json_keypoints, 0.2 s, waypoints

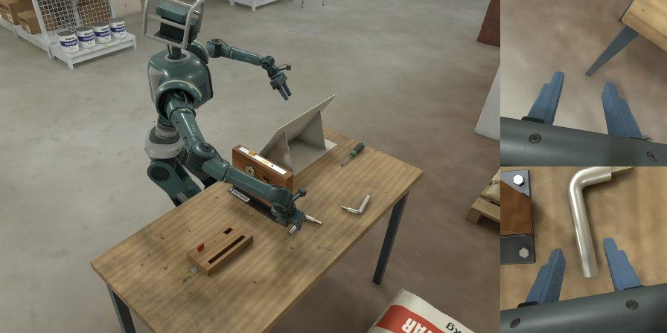R 475 -546 38, 26 34 -90, 81 -59 1, 44. L 541 378 88, 52 -24 -82, -41 -91 0, 43. Base. Camera 293 -1632 1131, 2 80 -60, 100 -2 0
{"right": {"points": [443.3, -587.5, 145.9, 449.3, -527.5, 37.4, 500.8, -564.9, 38.2]}, "left": {"points": [477.9, 406.8, 186.3, 528.0, 349.5, 88.2, 553.8, 407.2, 88.1]}, "base": [0.0, 0.0, 0.000]}

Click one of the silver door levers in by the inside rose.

{"right": {"points": [448.5, -579.4, 120.0, 454.5, -519.6, 11.4, 505.9, -557.0, 12.2]}, "left": {"points": [478.0, 406.7, 186.1, 528.0, 349.5, 88.0, 553.8, 407.2, 87.9]}, "base": [0.1, 0.0, 0.000]}
